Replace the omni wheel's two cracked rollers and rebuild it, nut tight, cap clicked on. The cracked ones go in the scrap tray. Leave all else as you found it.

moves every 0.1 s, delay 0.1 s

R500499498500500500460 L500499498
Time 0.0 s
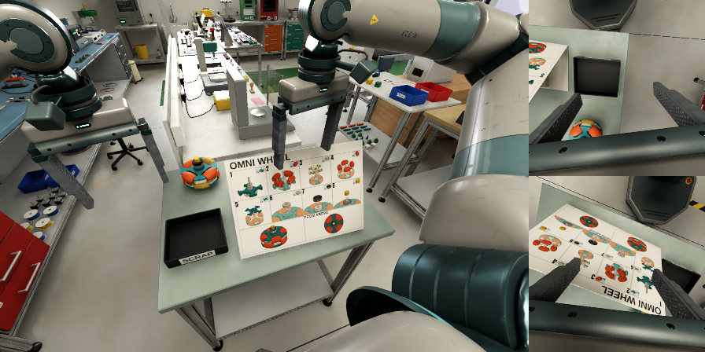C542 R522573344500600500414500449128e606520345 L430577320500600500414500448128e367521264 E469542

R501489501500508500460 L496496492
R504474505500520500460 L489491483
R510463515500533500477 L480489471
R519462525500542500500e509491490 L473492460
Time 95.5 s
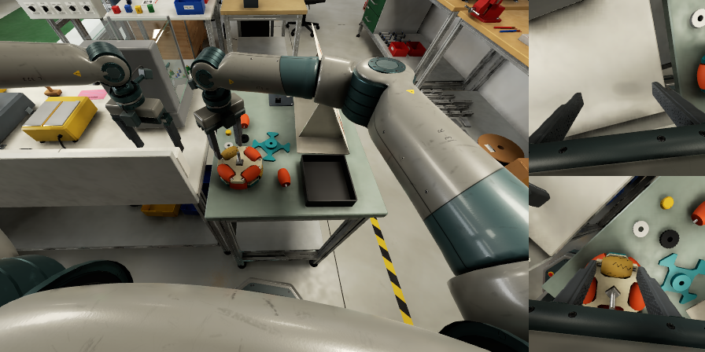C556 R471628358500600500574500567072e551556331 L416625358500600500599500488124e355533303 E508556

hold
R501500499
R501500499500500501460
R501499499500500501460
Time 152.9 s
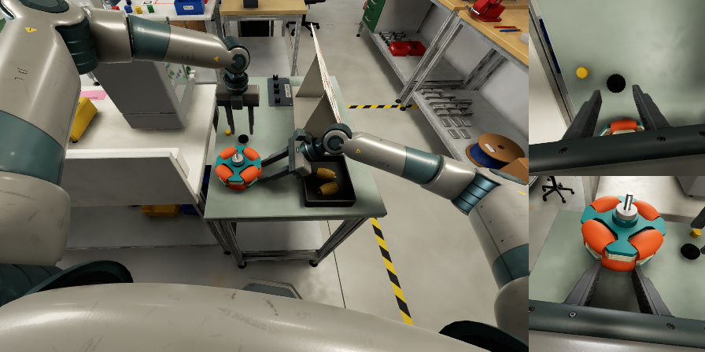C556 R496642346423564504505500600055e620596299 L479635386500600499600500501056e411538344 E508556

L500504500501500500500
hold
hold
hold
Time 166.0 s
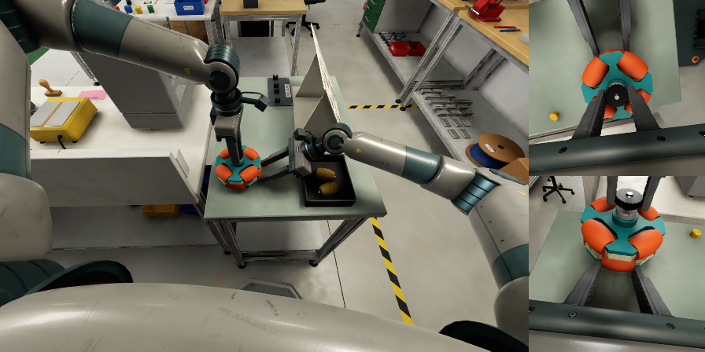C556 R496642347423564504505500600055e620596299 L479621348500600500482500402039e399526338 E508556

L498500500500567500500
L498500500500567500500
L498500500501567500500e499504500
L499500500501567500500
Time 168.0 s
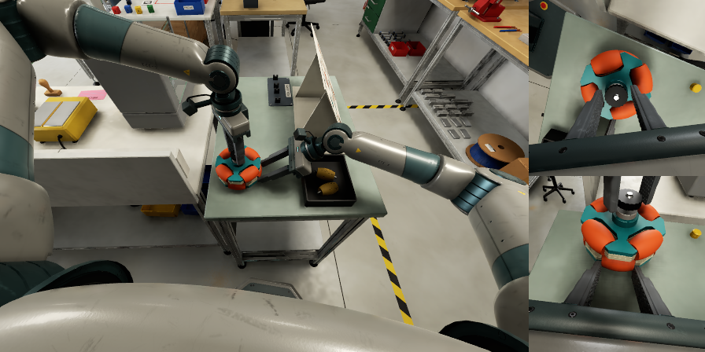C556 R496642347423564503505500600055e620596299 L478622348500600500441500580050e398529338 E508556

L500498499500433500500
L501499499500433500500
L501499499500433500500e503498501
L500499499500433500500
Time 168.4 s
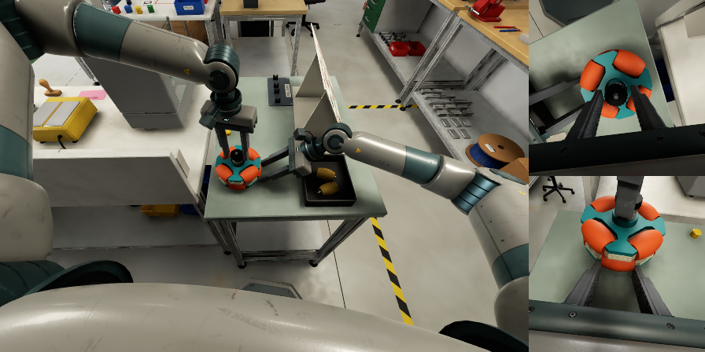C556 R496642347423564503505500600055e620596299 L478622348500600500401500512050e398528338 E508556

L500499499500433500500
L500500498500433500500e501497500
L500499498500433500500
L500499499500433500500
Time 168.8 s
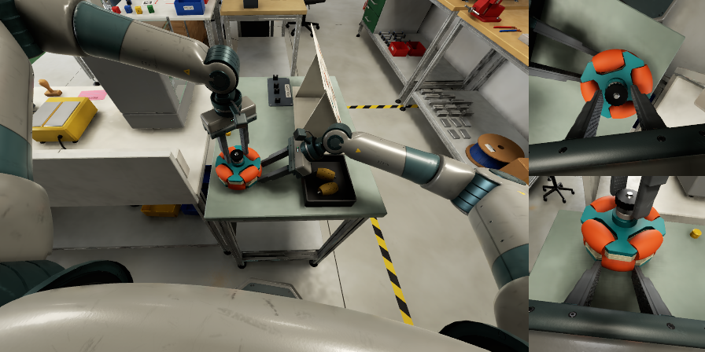C556 R496642347423564503505500600055e620596299 L478622348500600500431500428050e398527338 E508556

L500499499500433500500e501496500
L500499499500433500500
L500499499500433500500
L500499499500433500500e502497500
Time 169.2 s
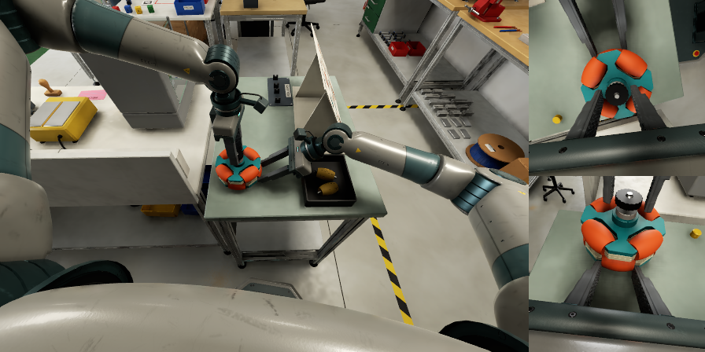C556 R496642347423564503505500600055e620596299 L478622348500600500506500400050e399525338 E508556

L500499499500433500500
L500499499500433500500
L500499499500433500500e505498501
L500499499500433501500
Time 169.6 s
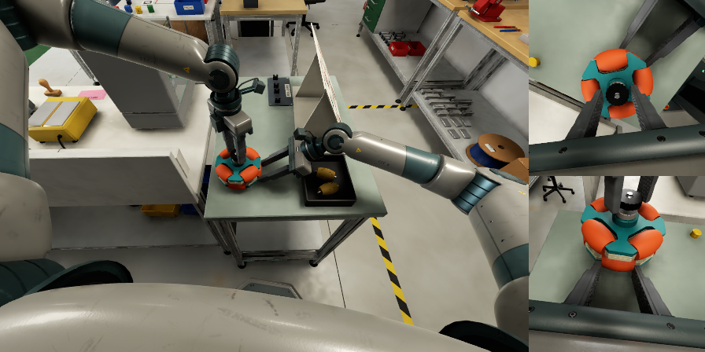C556 R496641347423564503505500600055e620596299 L478621348500600499577499436050e399524338 E508556

L500499499501433501500
L500499498501433500500e503495500
L500499499501433500500
L500499499500433500500
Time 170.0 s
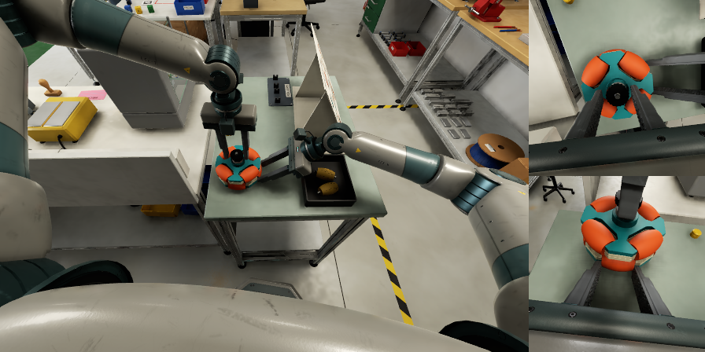C556 R496642347423564503505500600055e620596299 L478622348500600500600500503050e400523338 E508556

L500499499500433500500e505497501
L500499499500433500500
L500499499500433500500e504494500
L500499498500437500500
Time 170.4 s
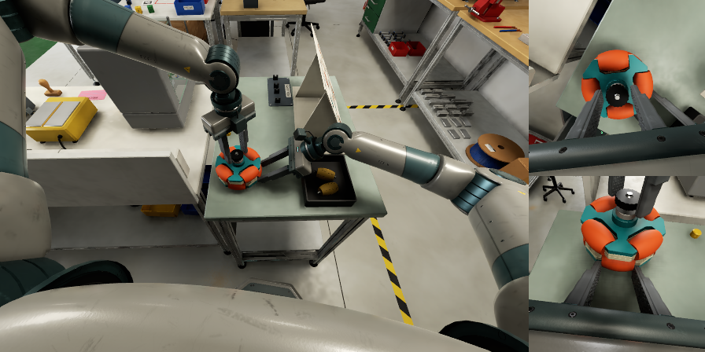C556 R496642347423564503505500600055e620596299 L478622348500600500566500575050e400521337 E508556

L500499499500456500500
L500499499500481500476
L500500499500516500500
L500500499500543500500e500504501
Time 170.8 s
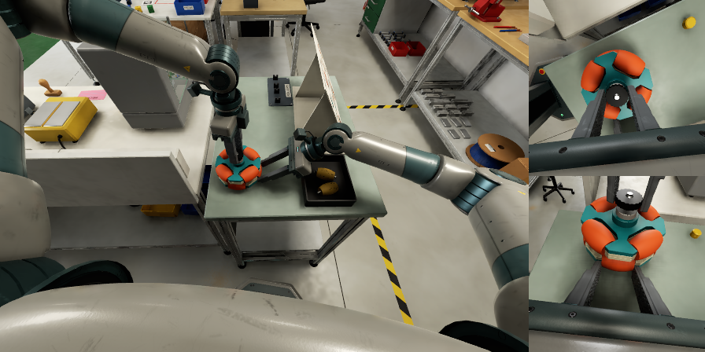C556 R496642347423564503505500600055e620596299 L478621348500600500525500597039e401520337 E508556

L500500499500561500500
L500500498500566500500
L500500498500567500500e500507502
L500500498500567500500
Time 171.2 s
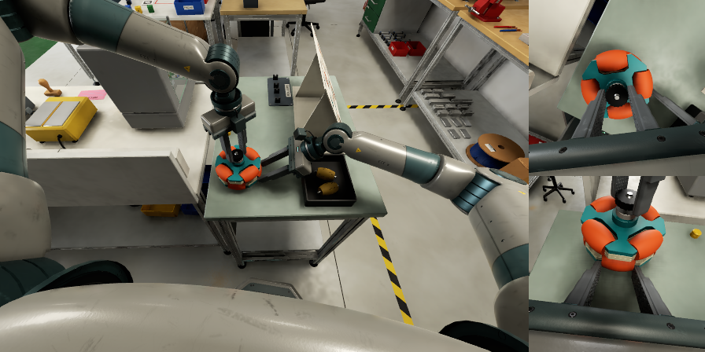C556 R496641347423564503505500600055e620596299 L478621348500600500582500558039e400521337 E508556

L500500498500567500500
L499500498500567500500e499506501
L499500498500567500500
L499500498500568500500
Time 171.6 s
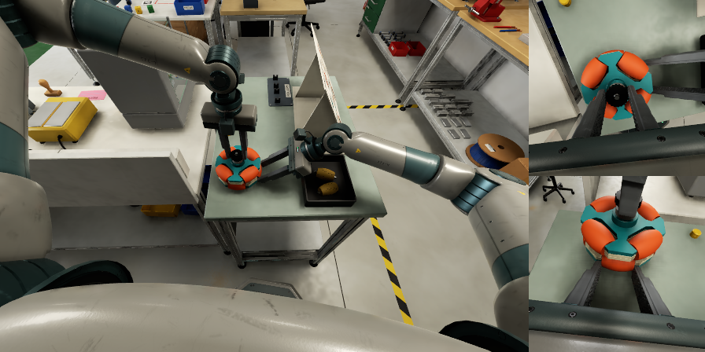C556 R496642347423564504505500600055e620596299 L478622348500600500595500470039e400523338 E508556

L499500498500568500500e500505501
L499500498500567500500
L498500498500567500500
L498500498500567500500e500506501
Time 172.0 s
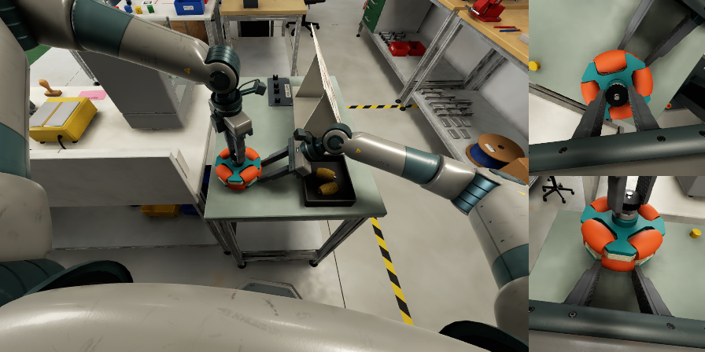C556 R496642347423564504505500600055e620596299 L479622348500600500551500414039e399524338 E508556

L498500499500567501500
L498500499500567501500
L498500499500567501500e500505501
L498500499500567500500
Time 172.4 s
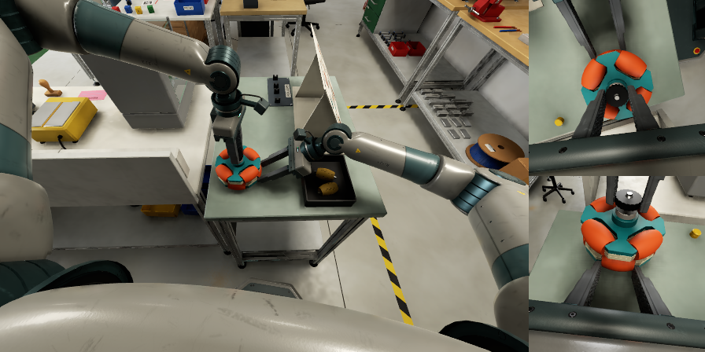C556 R496642347423564504505500600055e620596299 L479622348500600500472500404039e399526338 E508556

L498500500500567500500e499502500
L498500500500567500500
L498500500501567500500
L499500500501567500500e500504501
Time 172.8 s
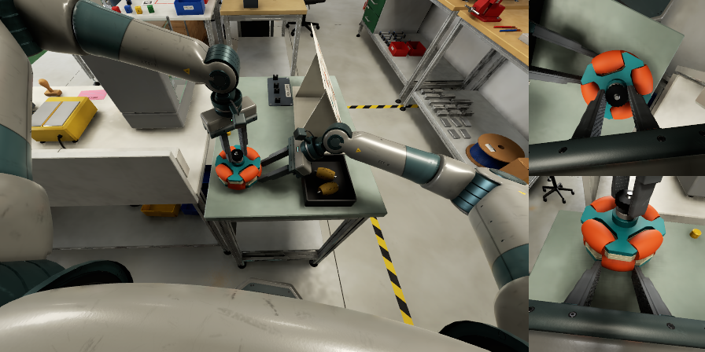C556 R496641347423564504505500600055e620596299 L478621348500600500411500455039e398527338 E508556

L499500500501567500500
L499500500500567500500
L499500500500567500500e501504501
L499500500500567500500
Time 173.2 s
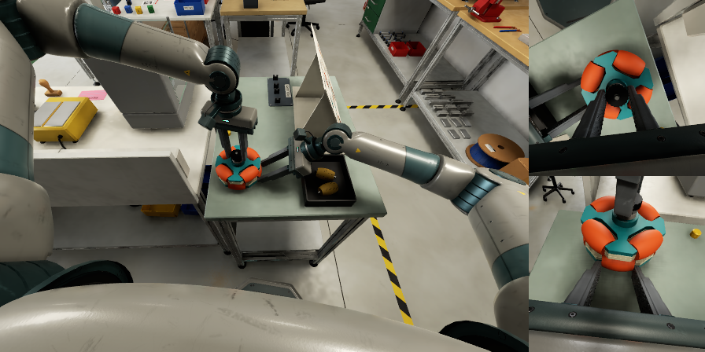C556 R496642347423564503505500600055e620596299 L478622348500600500410500544039e398529338 E508556

L500500500500567500500
L500500500500564500500e500504501
L500500500500545500500
hold
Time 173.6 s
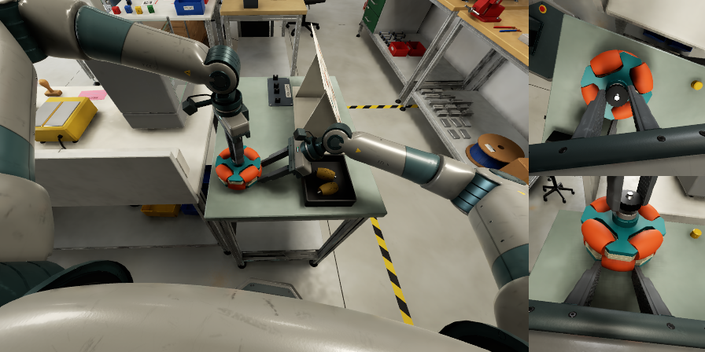C556 R496642347423564503505500600055e620596299 L478622348500600500459500591039e398530338 E508556

hold
hold
hold
L500500499500477500511
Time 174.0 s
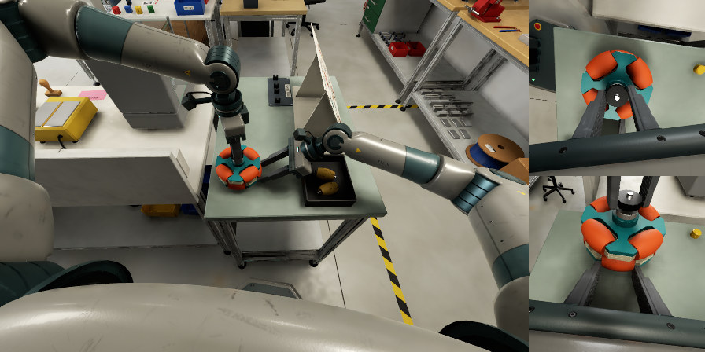C556 R496642347423564503505500600055e620596299 L478622348500600500470500595039e398530338 E508556

L500500499500454500500e500498500
L500499499500437500500
L500499499500434500500
L501498499500433500500e501497500
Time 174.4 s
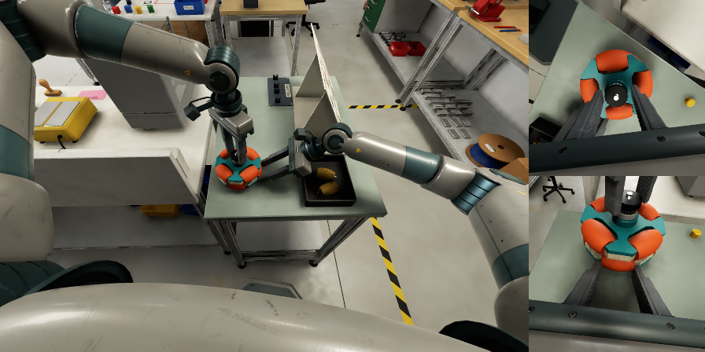C556 R496642347423564503505500600055e620596299 L478622348500600500426500567050e398529338 E508556

L500499499500433500500
L500499499501433500500
L500499498500433500500e503499501
L500499498500433500500
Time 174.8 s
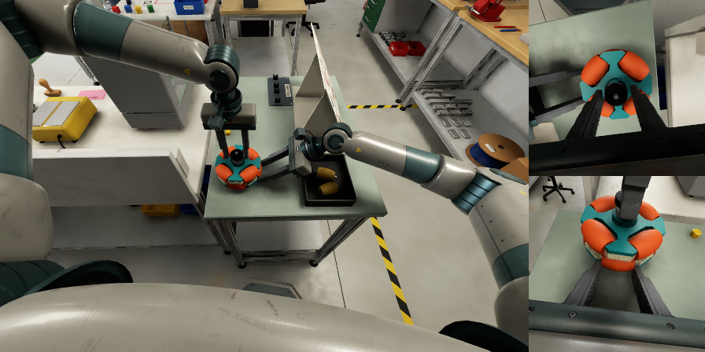C556 R496641347423564503505500600055e620596299 L478622348500600500402500481050e398528338 E508556

L500499499500433500500e503498501
L500500499500433500500
L500499499500433500500e502497500
L500499499500433500500
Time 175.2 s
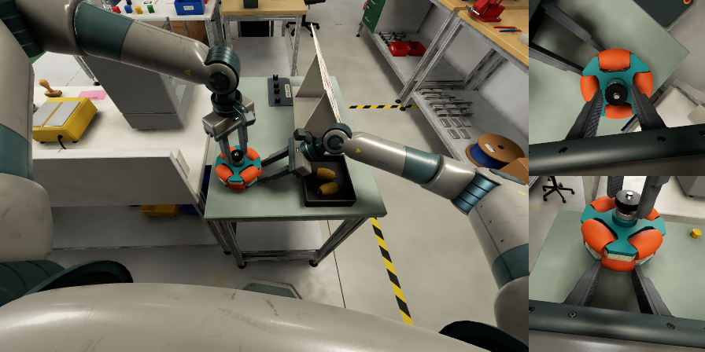C556 R496642347423564503505500600055e620596299 L478622348500600500439500421050e398527338 E508556

L500499499501433500500
L501499499501433500500e501495500
L500499499500433500500
L500499499500433500500
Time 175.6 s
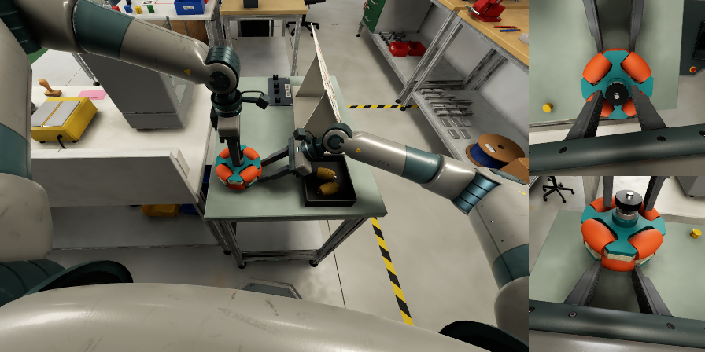C556 R496641347423564503505500600055e620596299 L478622348500600500526500403050e399525338 E508556

L500499498500433500500e503498501
L500499499500433500500
L500499499500433500500e503495500
L500499499500433500500
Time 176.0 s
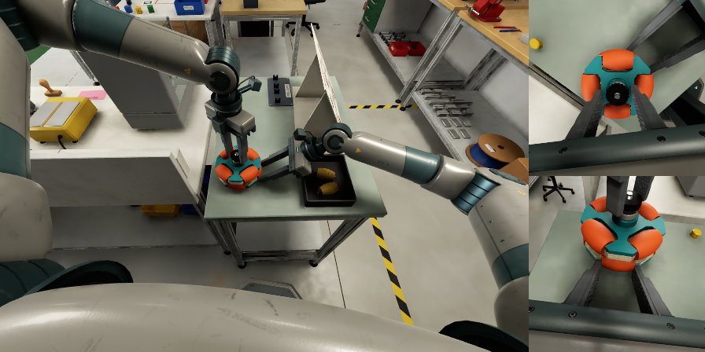C556 R496642347423564503505500600055e620596299 L478622348500600500583500445050e399525338 E508556

L500499499501433500500
L500499499501433500500e502496500
L500499499500433500500
L500499499500433500500
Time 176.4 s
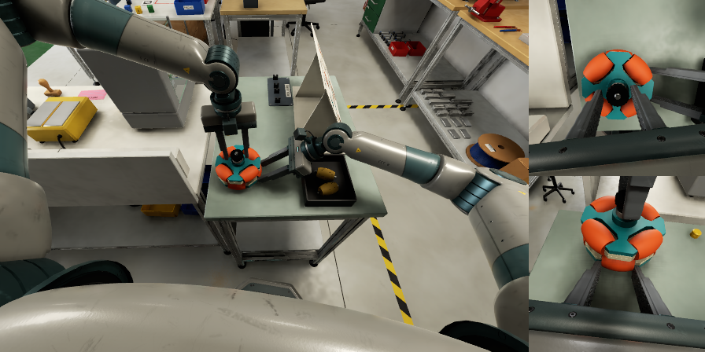C556 R496641347423564503505500600055e620596299 L478622348500600500594500533050e400522337 E508556

L501499499500433500500e505496501
L501499499500433500500
L500499498500437500500
L499499498500456500500
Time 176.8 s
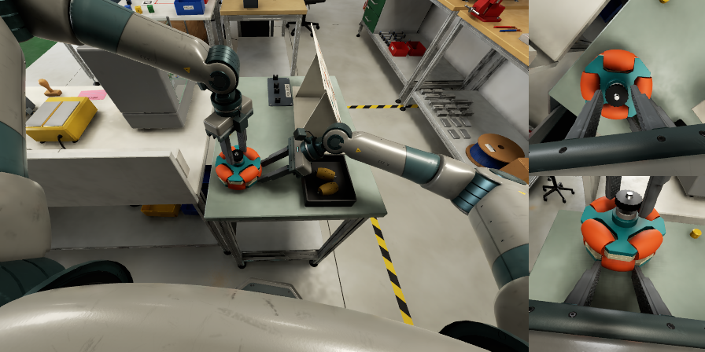C556 R496642347423564503505500600055e620596299 L478622348500600500549500587050e401521337 E508556

L500499499500481500476e504499501
L500499499500516500500
L500499499500544500500
L500499499500561500500e500505501
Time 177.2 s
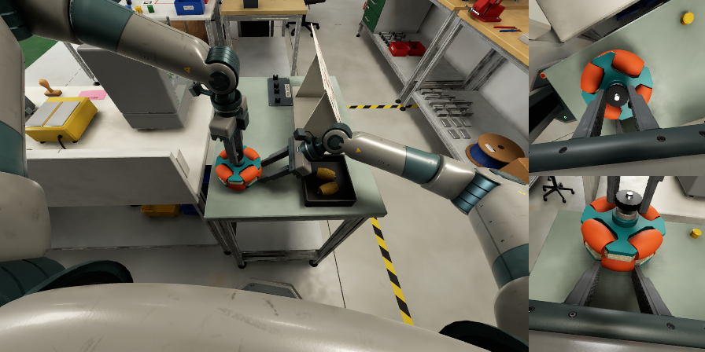C556 R496642347423564503505500600055e620596299 L478622348500600500544500590039e400521337 E508556

L500499498500566500500
L500499498500567500500
L500499498500567500500e501507502
L500499498500567500500
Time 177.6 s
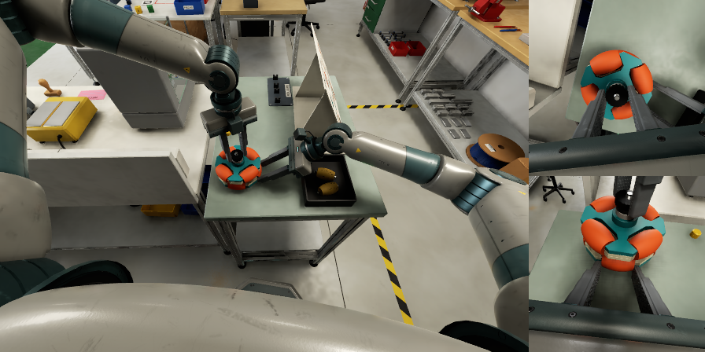C556 R496641347423564503505500600055e620596299 L478622348500600500592500540039e400522337 E508556

L499499498500567500500e501504501
L499499498500567500500
L499499498500567500500
L499499498500567500500e500505501
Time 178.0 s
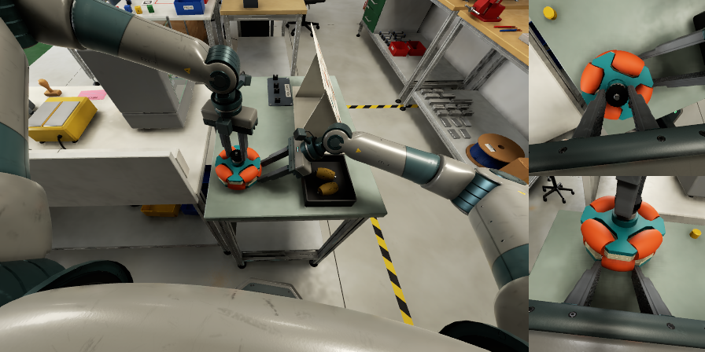C556 R496641347423564504505500600055e620596299 L478622348500600500592500460039e399523338 E508556

L499499498500567500500
L499499498500567500500
L498499499500567500500e500506501
L498499499500567500500
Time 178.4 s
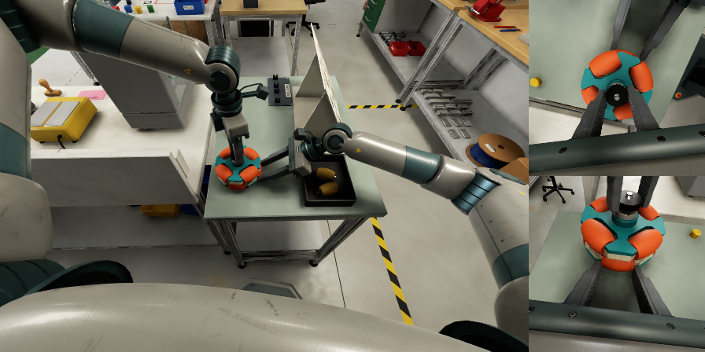C556 R496641347423564504505500600055e620596299 L479622348500600500523500403039e399526338 E508556

L498499499500567500500e501504501
L498500499501567500500
L498500499501567500500e499503500
L498500500500567500500
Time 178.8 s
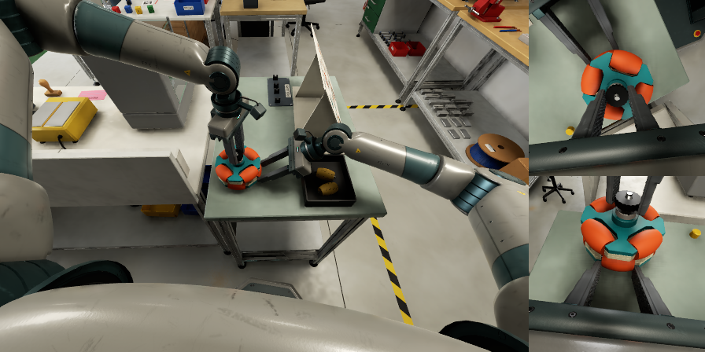C556 R496642347423564504505500600055e620596299 L478622348500600500453500412039e398527338 E508556

L498500500500567500500
L499500500501567500500e501504501
L499500500501567500500
L499500500501568500500
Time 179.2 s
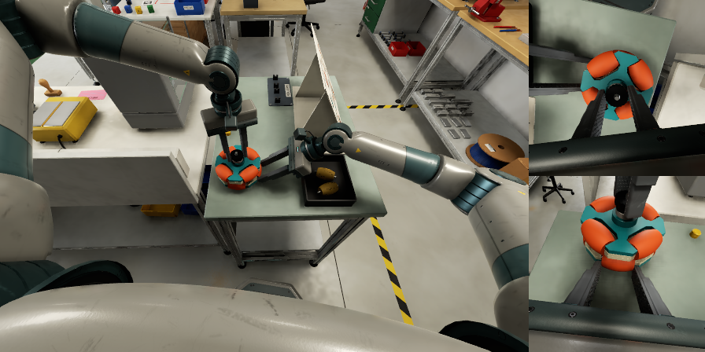C556 R496642347423564504505500600055e620596299 L478622347500600500401500484039e398528338 E508556

L499499500501568500500e499503500
L499499500500567500500
L499499500500567500500
L500499500500567500500e500504501
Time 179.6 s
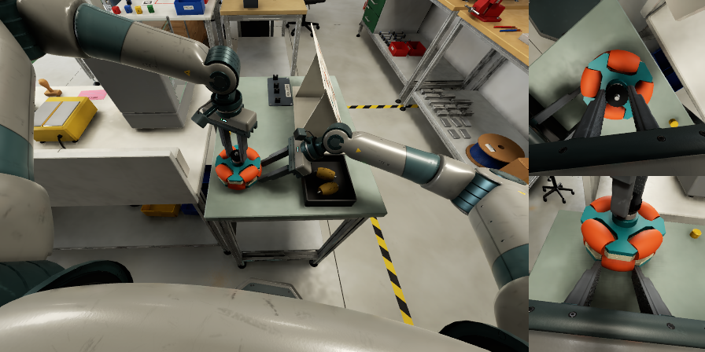C556 R496641347423564503505500600055e620596299 L478622347500600500421500562039e398529338 E508556

L500499500500563500500
L500499500500544500500
L500499500500523500500
hold
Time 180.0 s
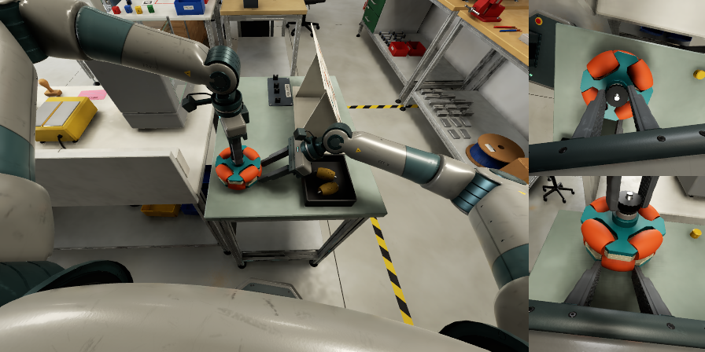C556 R496641347423564503505500600055e620596299 L478622348500600500467500595039e398530338 E508556

hold
hold
L500499499500476500511e500497500
L500499499500453500500
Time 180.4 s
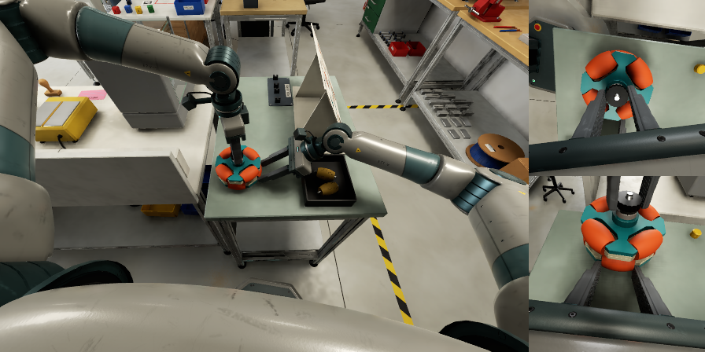C556 R496641347423564503505500600055e620596299 L478622348500600500465500594050e398530338 E508556

L500499499500437500500
L501500499500434500500e503498501
L500499499501433500500
L500499499500433500500
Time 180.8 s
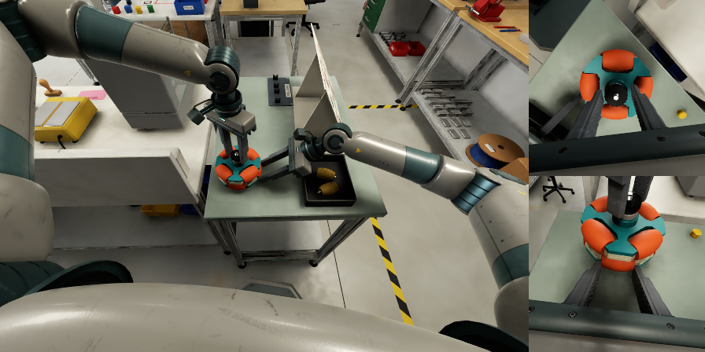C556 R496642347423564503505500600055e620596299 L478622348500600500414500551050e398529338 E508556

L500499498500433500500e501498500
L500499499500433500500
L500499499500433500500
L500499499500433500500e501497500
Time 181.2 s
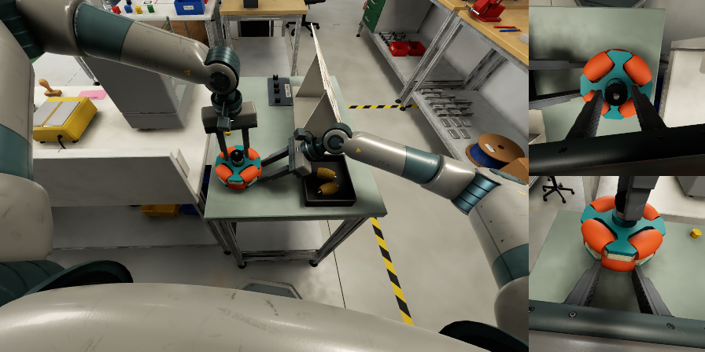C556 R496641347423564503505500600055e620596299 L478622348500600500408500462050e398528338 E508556

L500500498500433500500
L500499499500433500500
L501499498500433500500e503499501
L500499499501433500500
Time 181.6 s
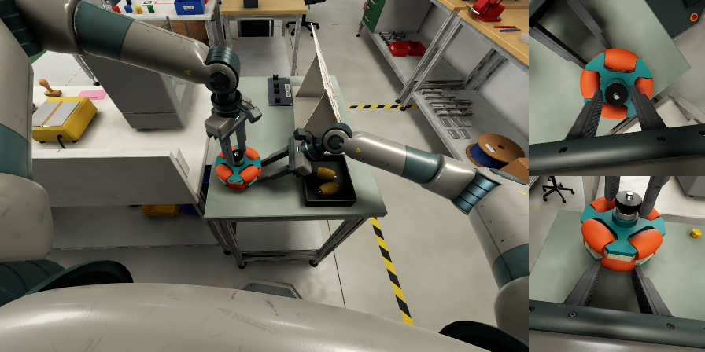C556 R496641347423564503505500600055e620596299 L478622348500600500456500410050e399527338 E508556

L500499499501433500500e502495500
L500499499501433500500
L500499499500433500500
L500499498500433500500e503499501
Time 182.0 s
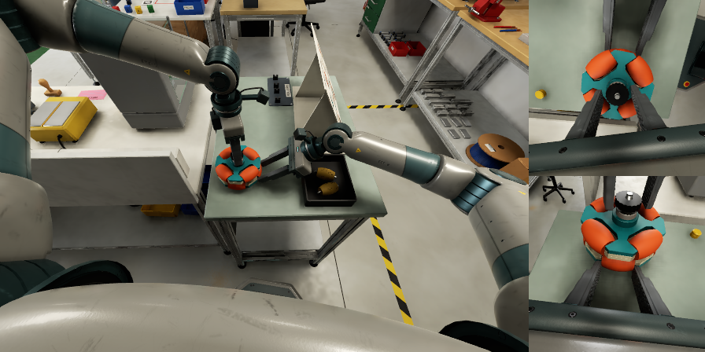C556 R496641347423564503505500600055e620596299 L478622348500600500545500411050e399525338 E508556

L500499499500433500500
L500499499500433500500e502494500
L500499499500433500500
L501499499500433500500
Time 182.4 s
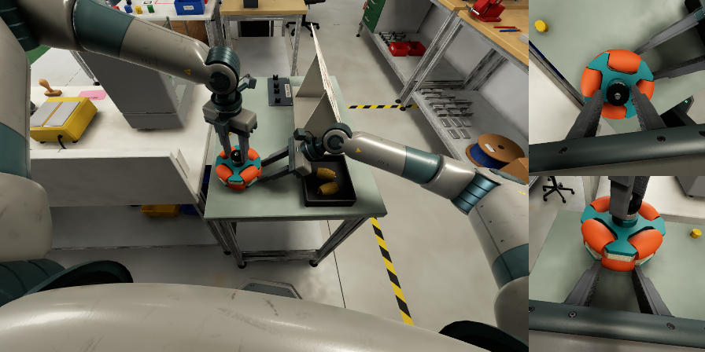C556 R496642347423564503505500600055e620596299 L478622348500600500596500472050e400524338 E508556

L500499499500433500500e502496500
L500499499501433500500
L500499499501433500500
L501499498500433500500e505498501
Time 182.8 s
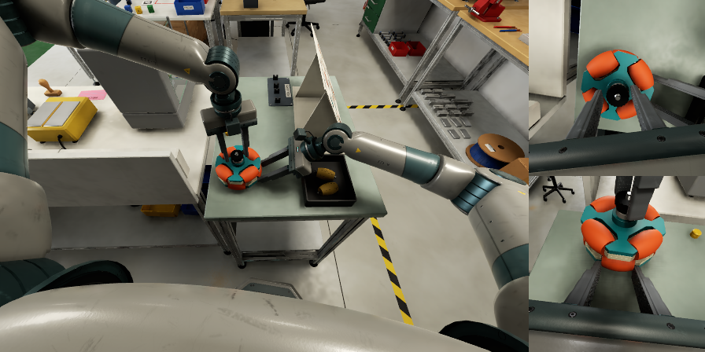C556 R496642347423564503505500600055e620596299 L478622348500600500590500543050e400523338 E508556

L500499499500433500500
L500499499500436500500
L500499499500455500500e503496500
L500499499500481500476
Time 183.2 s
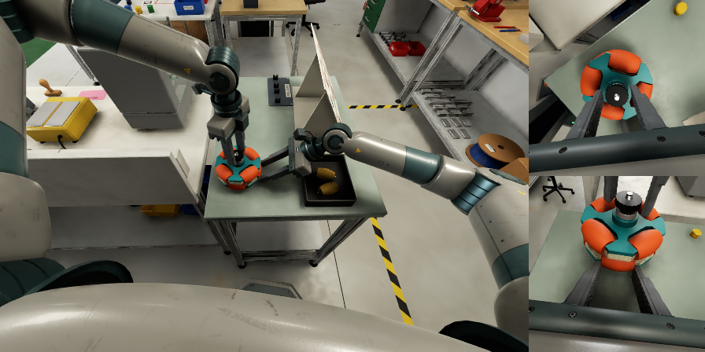C556 R496642347423564503505500600055e620596299 L478622348500600500533500595050e400521338 E508556

L500499499500517500500
L500499499500544500500
L500499499500561500500
L500499499500566500500e501507502
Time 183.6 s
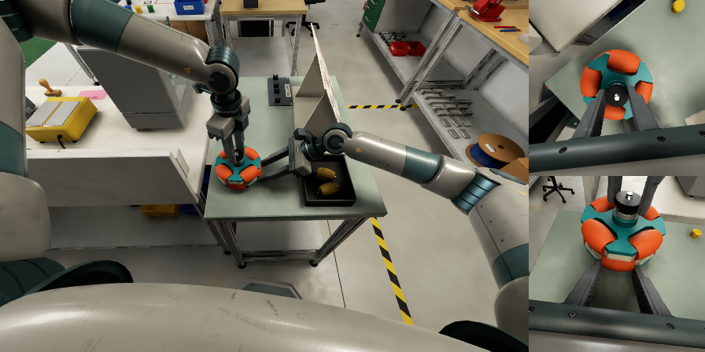C556 R496641347423564503505500600055e620596299 L478622348500600500561500580039e400522337 E508556

L500499498500567500500
L500499498500567500500e501503501
L500499498500567500500
L499499498500567500500
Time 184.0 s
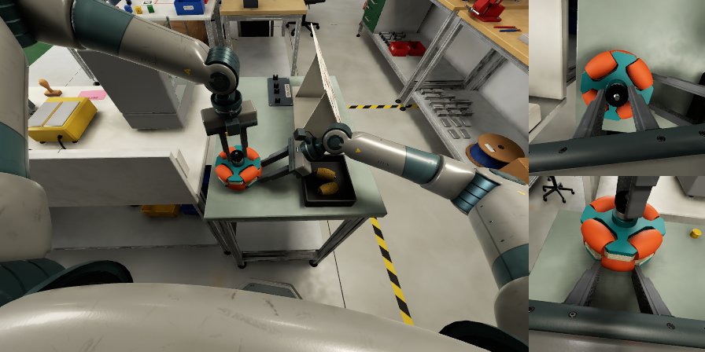C556 R496641347423564503505500600055e620596299 L478622348500600500600500510039e400523338 E508556

L499499498500567500500e500505501
L499499498500567500500
L499499498500567500500
L499500498500567501500e501505502
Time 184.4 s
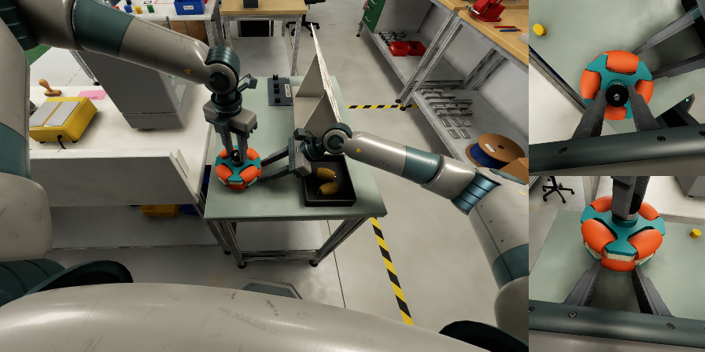C556 R496641347423564504505500600055e620596299 L478622348500600500575500434039e399525338 E508556

L499500498500567500500
L498500499500567500500e501504501
L498499499500567500500
L498499499500567500500
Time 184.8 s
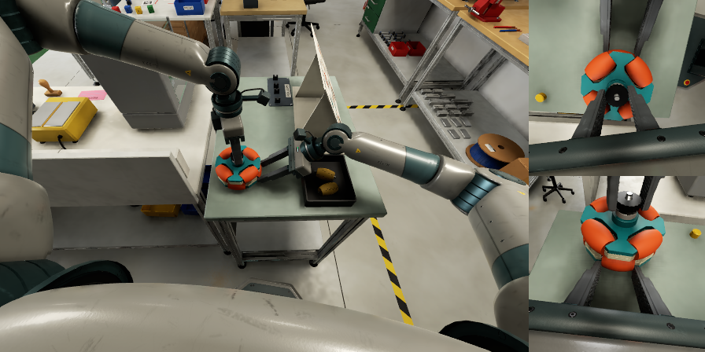C556 R496642347423564504505500600055e620596299 L479623348500600500503500400039e399526338 E508556

L498500499501567500500e499504500
L498500499501567500500
L498500500501568500500
L498500500501567500500e501504501
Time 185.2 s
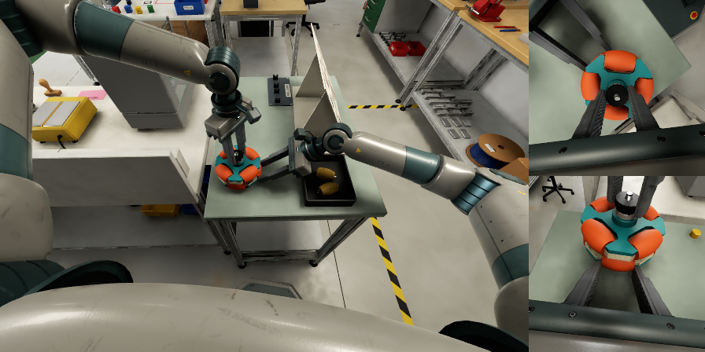C556 R496641347423564504505500600055e620596299 L478622348500600500436500423039e398527338 E508556

L499500500501567500500
L499500500501567500500
L499500500501567500500e499503500
L499499500500567500500
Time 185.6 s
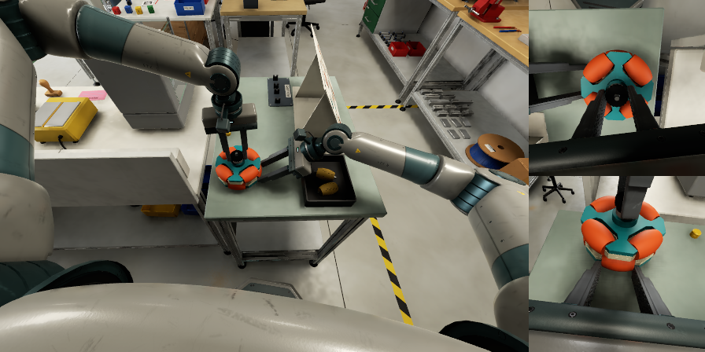C556 R496642347423564504505500600055e620596299 L478623347500600500400500505039e398529338 E508556

L499499500500567500500
L499499500500567500500e500504501
L500499500500567500500
L500500500500564500500e501501501
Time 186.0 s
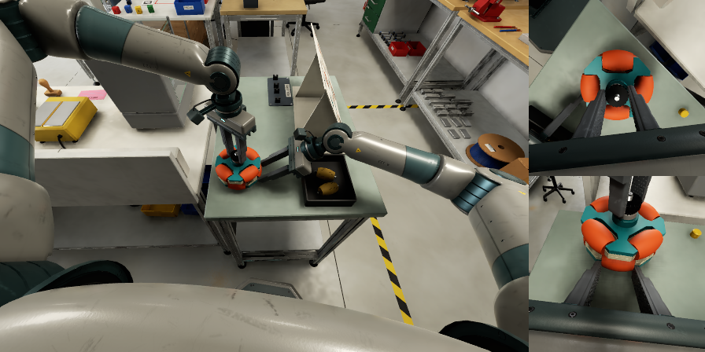C556 R496642347423564503505500600055e620596299 L478623348500600500428500569039e398530338 E508556

L500499500500545500500
hold
L500499499
hold
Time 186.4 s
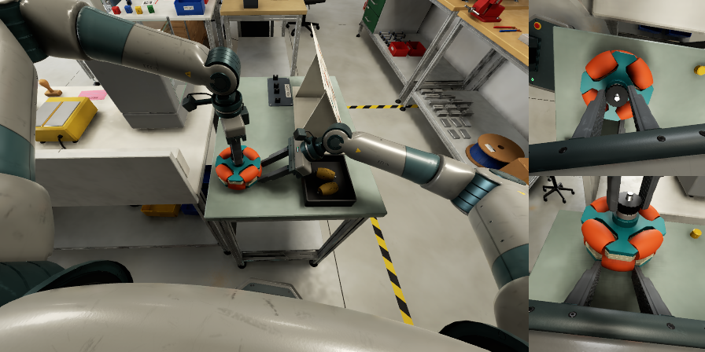C556 R496642347423564503505500600055e620596299 L478623348500600500470500595039e398530338 E508556

hold
L500499499500477500511
L500499499500454499500
L500499499500438499500e502499500
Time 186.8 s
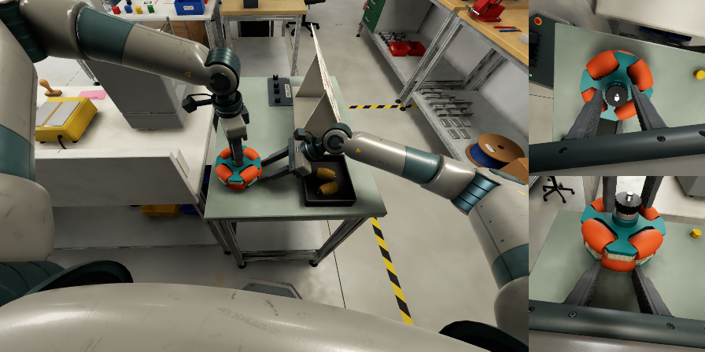C556 R496642347423564503505500600055e620596299 L478623348500600500457500590050e398530338 E508556

L500500499500434500500
L500499499500433500500
L501499499500433500500e503499501
L500499499500433500500
